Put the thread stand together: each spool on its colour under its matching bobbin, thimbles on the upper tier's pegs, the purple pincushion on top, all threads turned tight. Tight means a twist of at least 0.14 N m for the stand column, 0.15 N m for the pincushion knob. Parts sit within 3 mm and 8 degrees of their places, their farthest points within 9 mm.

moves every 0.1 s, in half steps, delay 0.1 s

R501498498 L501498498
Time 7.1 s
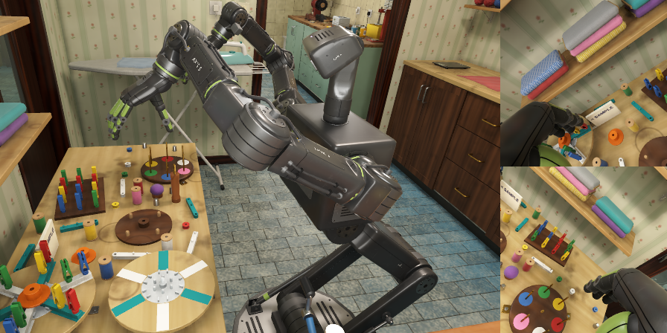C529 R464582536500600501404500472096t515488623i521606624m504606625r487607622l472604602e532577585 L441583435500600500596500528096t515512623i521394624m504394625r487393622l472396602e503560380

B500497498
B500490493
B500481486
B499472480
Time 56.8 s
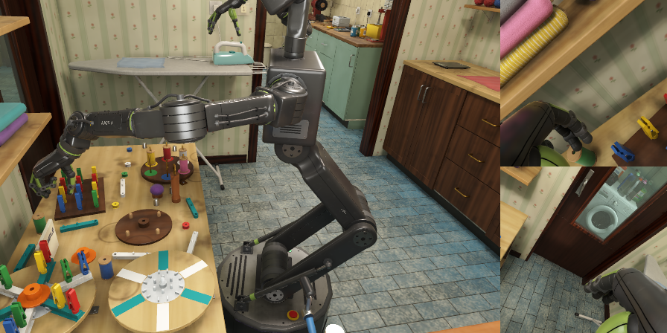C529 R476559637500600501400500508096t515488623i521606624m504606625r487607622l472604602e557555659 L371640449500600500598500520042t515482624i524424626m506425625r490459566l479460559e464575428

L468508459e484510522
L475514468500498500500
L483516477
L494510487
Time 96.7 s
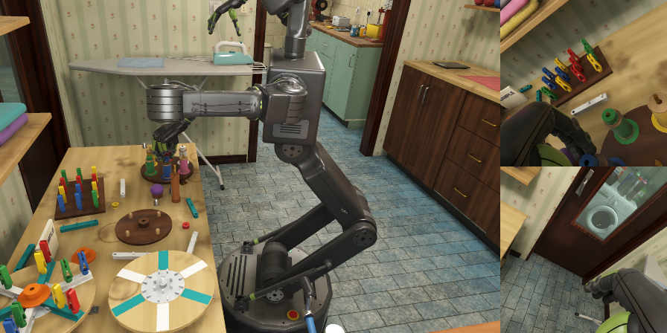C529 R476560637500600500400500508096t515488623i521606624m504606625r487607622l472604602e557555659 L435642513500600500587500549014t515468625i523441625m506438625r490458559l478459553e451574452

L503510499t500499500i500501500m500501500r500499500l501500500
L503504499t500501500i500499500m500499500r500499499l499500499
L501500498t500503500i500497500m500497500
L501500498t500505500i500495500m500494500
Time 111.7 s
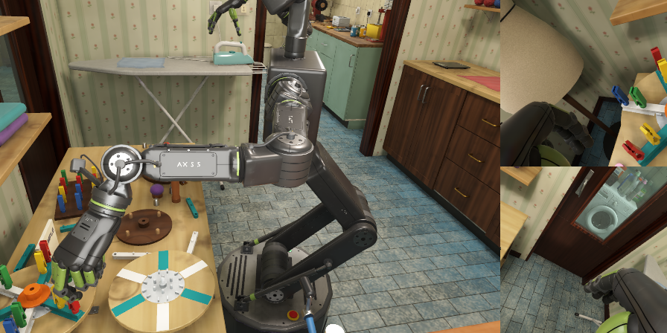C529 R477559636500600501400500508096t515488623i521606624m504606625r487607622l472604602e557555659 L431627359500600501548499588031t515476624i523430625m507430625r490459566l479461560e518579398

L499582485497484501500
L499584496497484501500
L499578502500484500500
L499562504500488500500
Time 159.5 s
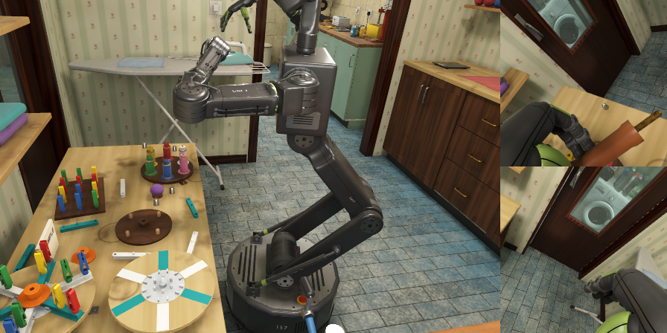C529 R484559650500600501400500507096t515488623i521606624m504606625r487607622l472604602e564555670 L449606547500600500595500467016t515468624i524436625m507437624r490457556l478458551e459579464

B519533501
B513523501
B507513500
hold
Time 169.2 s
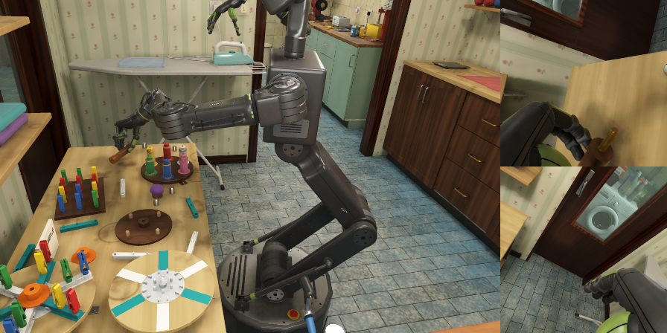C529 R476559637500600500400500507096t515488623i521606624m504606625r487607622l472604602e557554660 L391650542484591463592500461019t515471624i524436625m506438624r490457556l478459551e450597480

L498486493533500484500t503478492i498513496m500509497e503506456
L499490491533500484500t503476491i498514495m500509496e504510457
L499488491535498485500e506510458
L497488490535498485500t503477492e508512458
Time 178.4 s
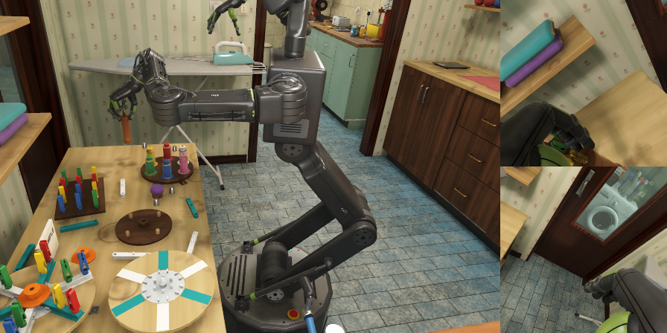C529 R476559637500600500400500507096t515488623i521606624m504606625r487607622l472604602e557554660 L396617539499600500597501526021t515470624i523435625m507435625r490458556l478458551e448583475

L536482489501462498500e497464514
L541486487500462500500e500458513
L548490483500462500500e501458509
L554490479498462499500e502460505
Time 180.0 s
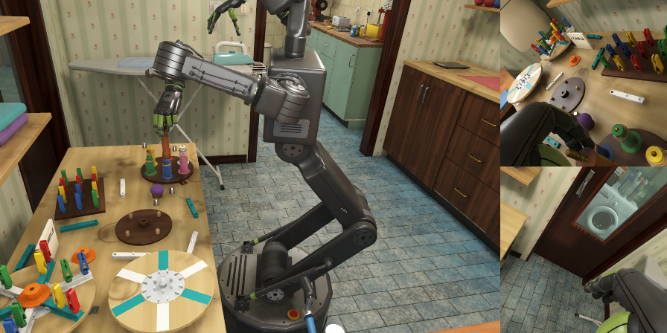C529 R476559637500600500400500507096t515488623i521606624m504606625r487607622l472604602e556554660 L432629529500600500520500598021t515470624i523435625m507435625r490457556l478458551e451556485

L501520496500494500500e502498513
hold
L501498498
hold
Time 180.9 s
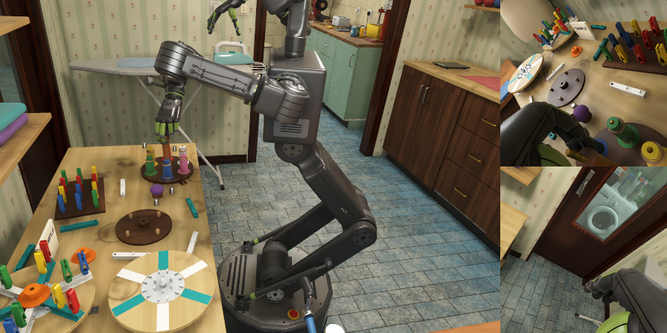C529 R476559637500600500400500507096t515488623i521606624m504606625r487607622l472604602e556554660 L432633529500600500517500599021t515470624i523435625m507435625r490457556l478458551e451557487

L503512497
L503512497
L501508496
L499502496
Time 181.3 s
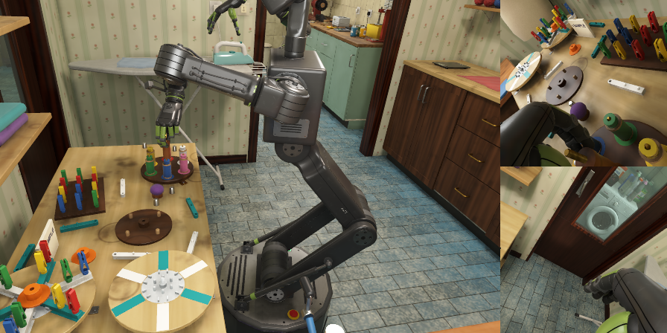C529 R476559637500600500400500507096t515488623i521606624m504606625r487607622l472604602e556554660 L432636529500600500517500599020t515470624i523435625m507435624r490457556l478458551e451559487

hold
hold
L499502497500516500500t502486496i500507498m499505499
L499502496500536500500t502485495m499506498
L498502495500566500500
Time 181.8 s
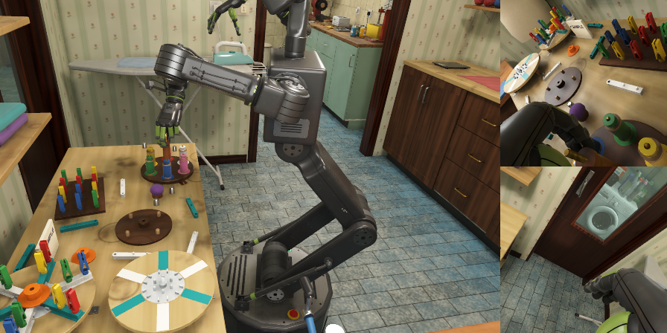C529 R476559637500600500400500507096t515488623i521606624m504606625r487607622l472604602e556554660 L432636529500600500526500597020t515470624i524435625m506435625r490457556l478458551e451558486

L498502495500592500500i499507498e506470464
L499502496500604500500e503482442
L499502497500606500500
L497500497500606500500
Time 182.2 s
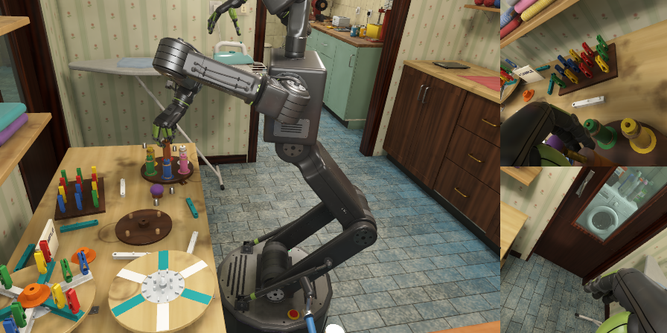C529 R476559637500600500400500507096t515488623i521606624m504606625r487607622l472604602e556554660 L432636529500600500581500559020t516470623i524435625m505436624r490457556l478458551e452554474

L497500497500606500500
L499502497500606500500
L499500497500606500500e525502405
L499500497500604500500e529494417
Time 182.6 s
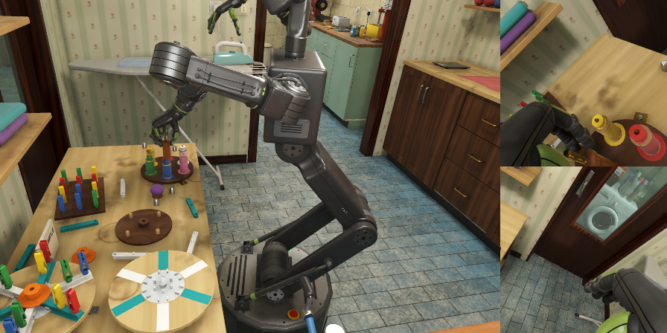C529 R476559637500600500400500507096t515488623i521606624m504606625r487607622l472604602e556555660 L432636529500600500600500493020t516470623i524435625m505436624r490457556l478458551e454553459

L499502497500600500500
L499502497502576501500e521480469
L499500497503550499500
L500500500501540498500t499485496i498507498m501504499
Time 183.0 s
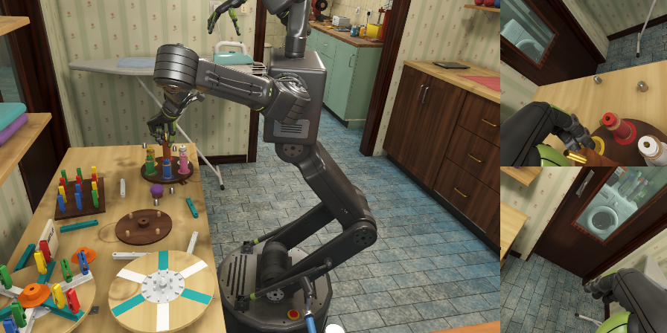C529 R476559637500600500400500507096t515488623i521606624m504606625r487607622l472604602e556555660 L432636529500600500569500427020t516470623i524435625m505436624r490457556l478458551e461548446

L501502498500538500500
L501502498500536500500e505476517
L499500497500534500500e499498504
L498500499502536501500e492540474
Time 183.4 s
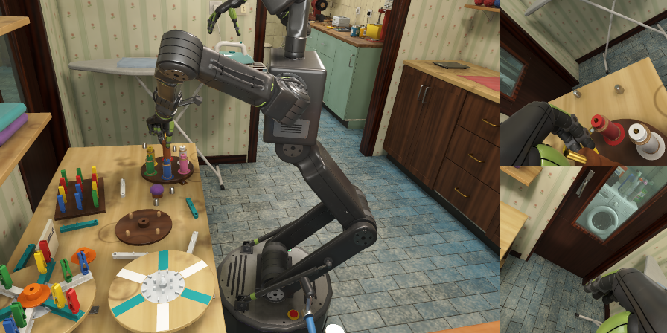C529 R476559637500600500400500507096t515488623i521606624m504606625r487607622l472604602e556555660 L432636529500600499549499413020t515470624i524435625m506436624r490457556l478458551e462544449

L500502500502540501500
L500500500500542500500e489588458
L500500500501542498500e490590469
L500500500501542498500e492580480
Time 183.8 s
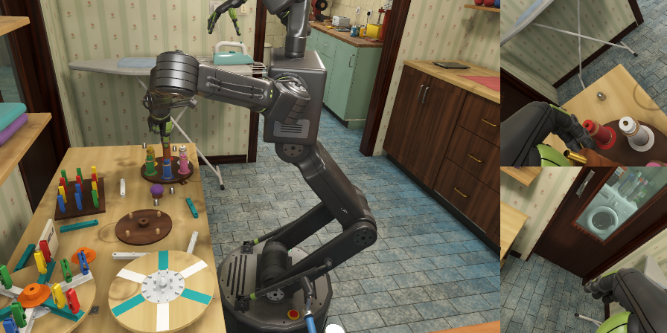C529 R476559637500600501400500507096t515488623i521606624m504606625r487607622l472604602e556555660 L432636529500600499518500402020t515471624i523435625m506436624r490457556l478458551e459561440

L499500502500560500500e486592497
L500500500500584500500
L500500500501600498500
L502500501501604498500
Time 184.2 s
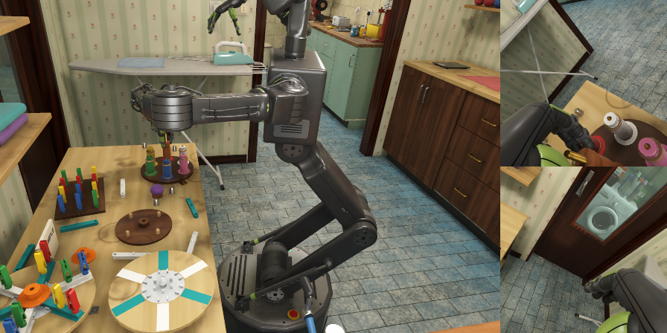C529 R476559637500600501400500507096t515488623i521606624m504606625r487607622l472604602e556555660 L432636528499600499475499403020t515471624i523435625m506436625r490457556l478458551e457575442

L502500501501606498500
L502500501500606500500e473508596
L502500501500606500500e478492600
L503500499498606499500e484486600
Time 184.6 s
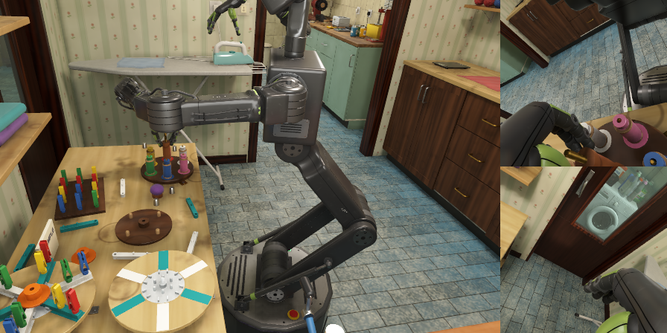C529 R476559637500600501400500507096t515488623i521606624m504606625r487607622l472604602e556555660 L432636529499600500413500450020t515470624i524435625m506436625r490457556l478458551e450580459

L503500499498606499500
L503498499497606501500e498488580
L503498499497606501500e502478568
L503500499497606501500t500486496i499507498e504468554
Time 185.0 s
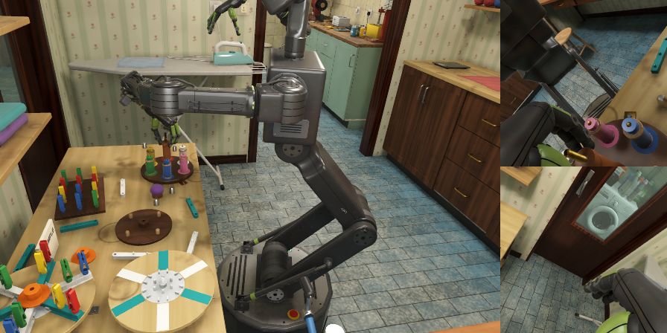C529 R476559637500600500400500507096t515488623i521606624m504606625r487607622l472604602e556554660 L432636529500600501407499537020t515470624i524435625m506435625r490457556l478458551e448576482

L503498497498590499500t500494498i500503499m500502499e505470535
L501498496498566499500t500501500i500499500m500499500
L501498496497540501500t500503500i500497500m500497500
Lt500504500i500496500m500496500
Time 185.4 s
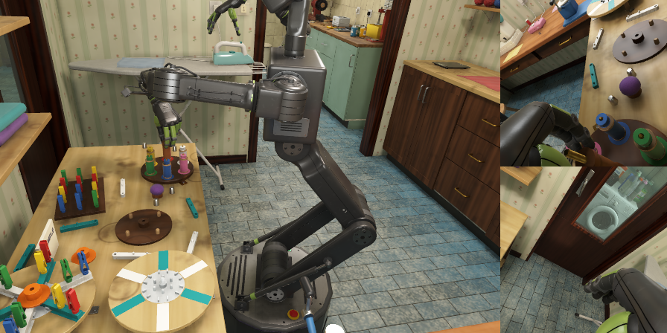C529 R476559637500600500400500507096t515488623i521606624m504606625r487607622l472604602e556555660 L432636529501600500441500581021t516471624i524434625m506435625r490457556l478458551e448572486

Lt500508500i500492500m500492500r500501502l500501502
Lt500508500i500494500r500502506l500501503
Lr500502504l501503504
Lt500502500r500503504l501501505
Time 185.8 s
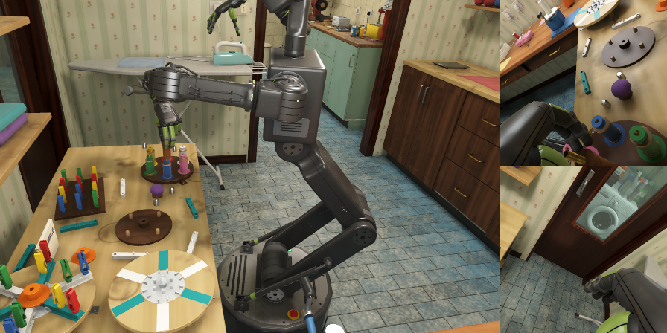C529 R476559637500600501400500507096t515488623i521606624m504606625r487607622l472604602e556554660 L432636529500600499447500585036t515478624i524427625m506427625r490458558l478459553e449572487

L503500499502488501500r500502504l500500503
L503500497502472501500l500500503
L501500496500444500500e500510489
L501500496500416500500r500500502l500500502
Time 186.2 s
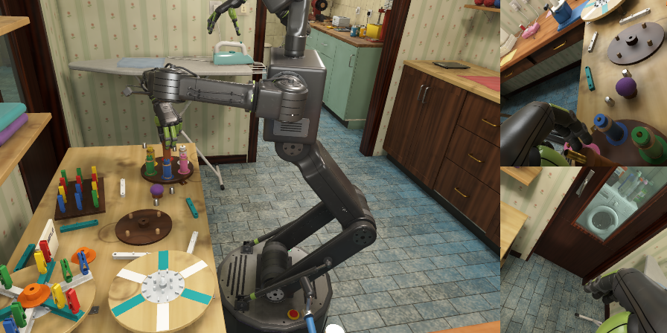C529 R476559637500600500400500507096t515488623i521606624m504606625r487607622l472604602e556554660 L432636529500600500434500575039t515480624i524426625m506426625r490461564l478461558e448574485

L501500498500402500500e497514465
L501498498502398501500r500499501l501500501
L501498496502398501500r500499501e500506432
L503498497500400500500
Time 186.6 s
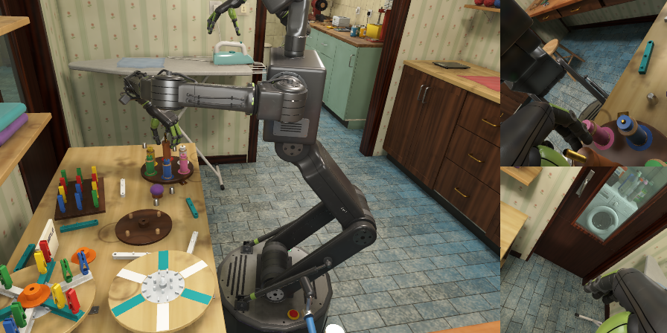C529 R476559637500600500400500507096t515488623i521606624m504606625r487607622l472604602e556554660 L432637529500600500402500520039t515480624i524426625m506426625r490461565l478460559e448576478

L503496497500400500500e511498413
L503496499502398501500
L501498498502398501500e524486407
L503500497502398501500
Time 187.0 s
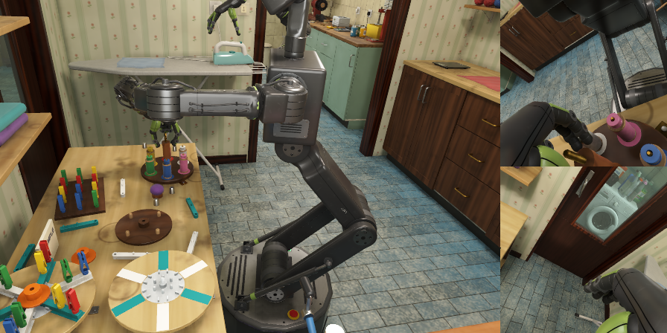C529 R476559637500600500400500507096t515488623i521606624m504606625r487607622l472604602e556555660 L432636529500600499416499445039t515480624i524426625m506426625r490460566l479461559e450576459

L503498497502398501500
L503498499501398503500e533454437
L503498499501410503500
L503498499502426501500e519432488
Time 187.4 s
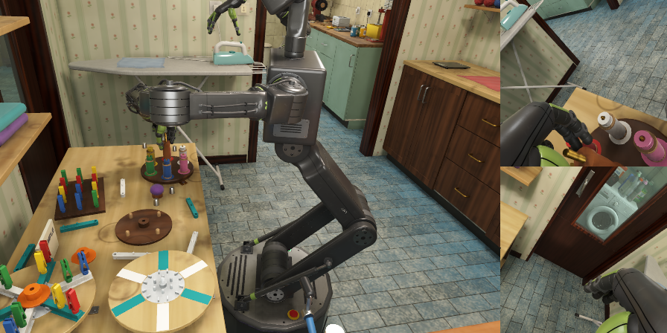C529 R476559637500600500400500507096t515488623i521606624m504606625r487607622l472604602e556555660 L432636529500600499488499401039t515480624i524426625m506426625r490460566l479461559e458566440

L503498499500434500500e516410516
L501498498500444500500e515394543
L501498498500456500500e511410553
L501496496500464500500e510440539
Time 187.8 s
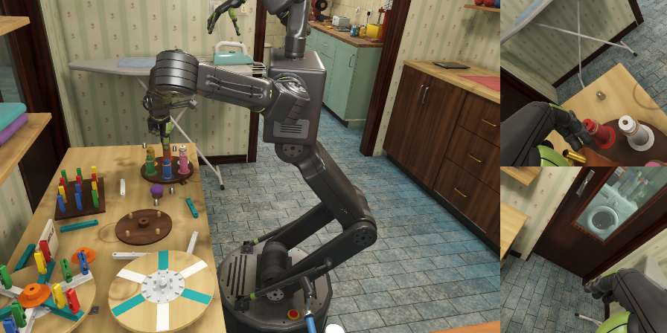C529 R476559637500600500400500507096t515488623i521606624m504606625r487607622l472604602e556555660 L432637529500600499533500406039t515480624i524426625m506426625r490460566l479461559e461546448

L503498497501466498500e504478514
L503500497501466498500
L500498500502466501500e492542474
L500498500502456501500e487570466
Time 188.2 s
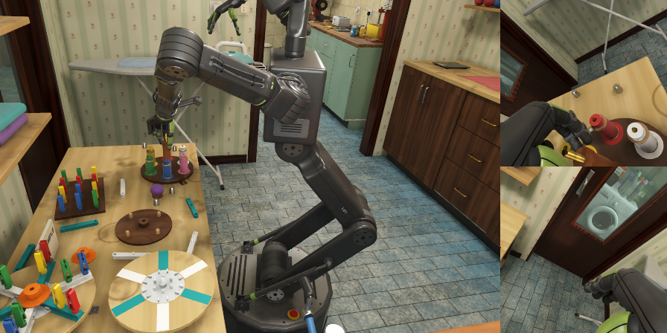C529 R476559637500600501400500507096t515488623i521606624m504606625r487607622l472604602e556555660 L432637529501600500556499417039t515480624i524426625m506426625r490460566l479461559e461547447

L499498497500432500500
L499498497499414502500
L499498502499406502500
L501498503500400500500e468510580
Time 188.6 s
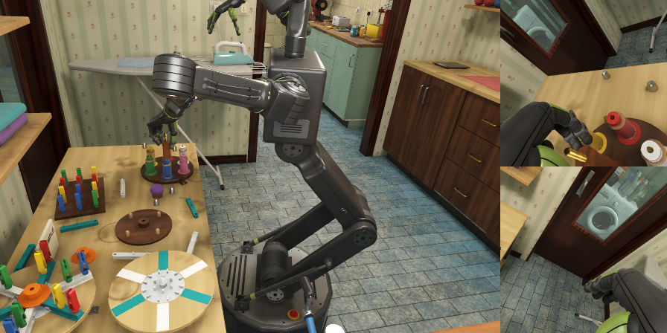C529 R476559637500600501400500507096t515488623i521606624m504606625r487607622l472604602e556555660 L432636528500600500591500458039t515480624i524426625m506426625r490460566l479461559e456557450

L502498501500398500500
L501500498499398502500e476508598
L501500496498398499500
L503498497498398499500e487516585
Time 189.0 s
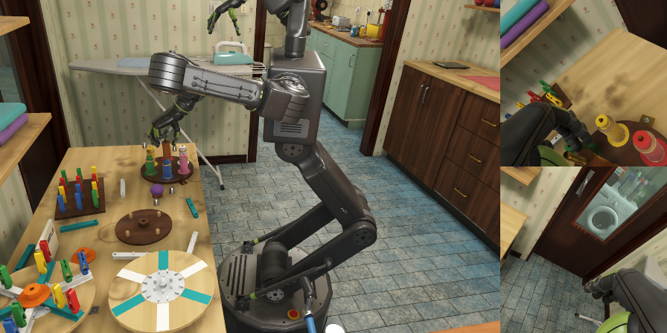C529 R476559637500600500400500507096t515488623i521606624m504606625r487607622l472604602e556555660 L432636529499600501597500524039t515480624i524426625m506426625r490460566l479461559e451558464

L503500499498398499500e493510580
L503500499500396500500t500494501i500506501m500506501
L503498499500398500500t500499500i500500501m500500501e498520554
L503500499500406500500t500493499i499503499m500503499r500500499l500500499e501514547
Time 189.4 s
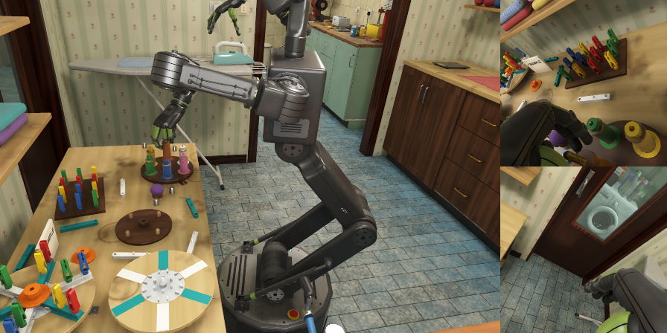C529 R476559637500600501400500507096t515488623i521606624m504606625r487607622l472604602e556555660 L432636529500600500542500591035t515478624i524429626m506428625r490460566l479461559e449563483

L503500499500432500500t500496500i500506500m500506500r500500501l500501500e505494535
L503500499501456498500i500506500m500505500r500500501e521440550
L499496496500468500500m500504501r500500501l500500501e528424552
L499494497499482502500t499497500i500504500m500504500
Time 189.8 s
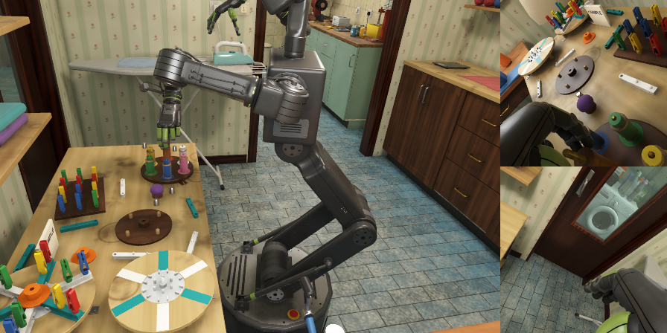C529 R476559637500600501400500507096t515488623i521606624m504606625r487607622l472604602e556555660 L432637529500600500496500600026t516474624i524434626m506433625r490460566l479461559e453554493

Lt500499500i500502500m500501500
Lt500492498i499505499m500504498r500500498l500500499
Lt501486496i499507498m500506497r500500497l500500497
Lt501483495i499508497m500508497l501500497
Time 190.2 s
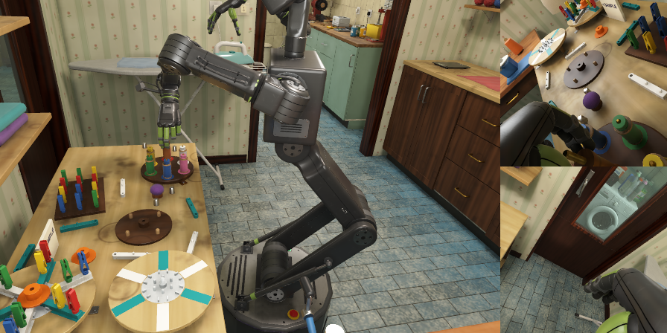C529 R476559637500600500400500507096t515488623i521606624m504606625r487607622l472604602e556554660 L432636529500600500491500600022t515473624i523436625m506435625r490460566l479461559e453554493

Lr500500497
L501498496500510500500t501484496i499508498r500500497l501499497
L501498498500526500500r500500497e495510485
L501498498500552500500r500500497e490516469
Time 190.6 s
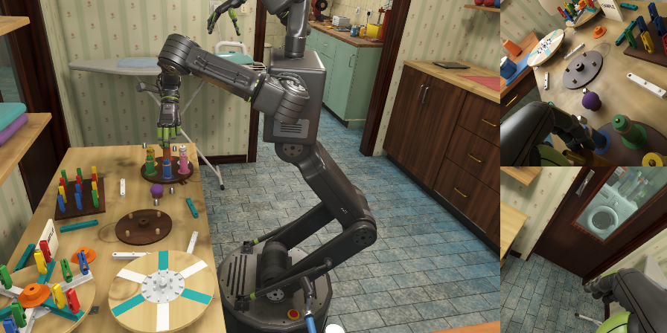C529 R476559637500600500400500507096t515488623i521606624m504606625r487607622l472604602e556555660 L432636529500600500497500600020t515472624i524437625m506436625r490460562l479460556e453555492

L501498498502582501500r500500497l500500498
L501498498500598500500t501485496i499507498l500500498
L501498498500602500500t501487496i499506498m500505498r500499497l500500498e499488449
L501498498500602500500t501488496l500499498e494508426
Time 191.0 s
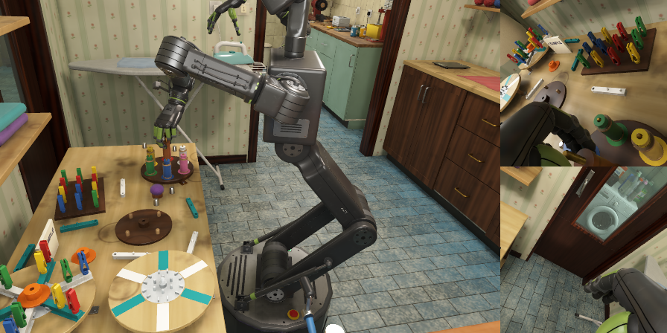C529 R476559637500600500400500507096t515488623i521606624m504606625r487607622l472604602e556554660 L432636529500600500548500588020t515472624i524437625m506436625r491460559l479460553e452553485

L501498498500600500500t501489497i499505498e497512416
L501498498500600500500r499499499
L501498498500602500500t501486496i499507498l500499499
L501498498500602500500t501484495i499508498m499506498r499499499e520490412
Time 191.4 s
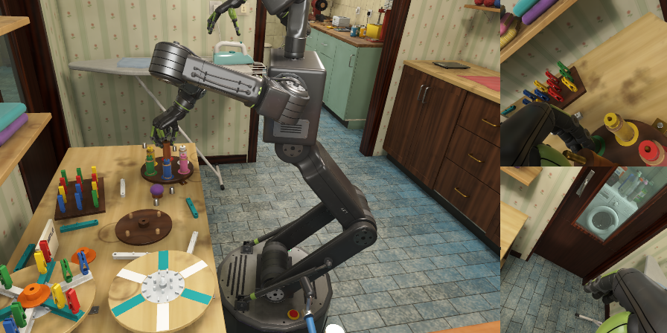C529 R476559637500600500400500507096t515488623i521606624m504606625r487607622l472604602e556555660 L432637529500600500596500529021t516472624i524437625m507436625r490459557l479459552e452554468

L501498498500602500500t500483495r500498499
L501498498501600498500m500507498e529492423
L501498496501594498500m500507498
L499498497503580499500e523476472
